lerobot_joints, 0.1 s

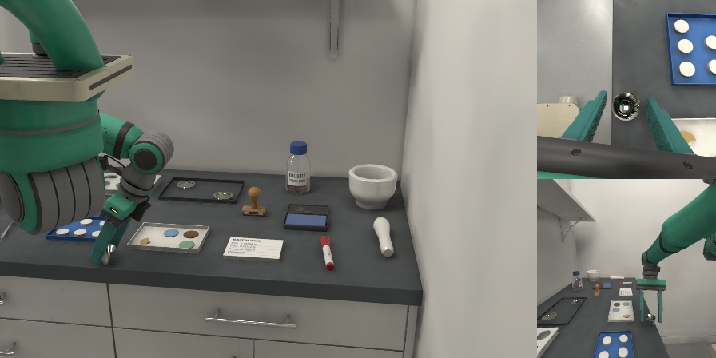R joints -54 102 108 144 -79 -98 8, 402 93 33, 7 48 -87, 99 -14 0, 63. Camera -668 -412 644, 92 12 -37, 13 -99 0
{"j1.pos": -53.6, "j2.pos": 102.4, "j3.pos": 108.0, "j4.pos": 144.4, "j5.pos": -78.9, "j6.pos": -98.4, "j7.pos": 7.6, "grip.pos": 49}

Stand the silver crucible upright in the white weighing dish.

{"j1.pos": -53.6, "j2.pos": 102.0, "j3.pos": 108.5, "j4.pos": 144.4, "j5.pos": -78.2, "j6.pos": -98.3, "j7.pos": 7.5, "grip.pos": 49}
